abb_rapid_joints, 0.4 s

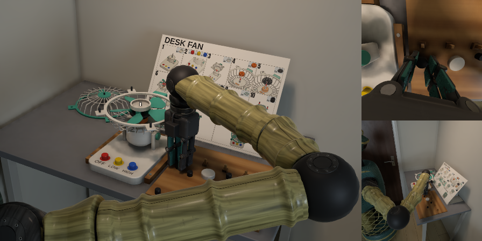R joints 129 70 59 123 -76 -89 -107, 585 -361 856, -1 0 -100, -41 -91 1, 25. Torso joints 429. Camera -397 -619 1543, 84 22 -49, 28 -96 4
MoveAbsJ [129.0,69.7,58.8,122.5,-76.1,-88.6,-106.9], vmax, fine, tool0;
g_MoveTo 25.4;
Set_torso [429.3];

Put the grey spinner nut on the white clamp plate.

MoveAbsJ [130.4,69.3,59.2,122.0,-74.7,-89.8,-107.0], vmax, fine, tool0;
g_MoveTo 15.7;
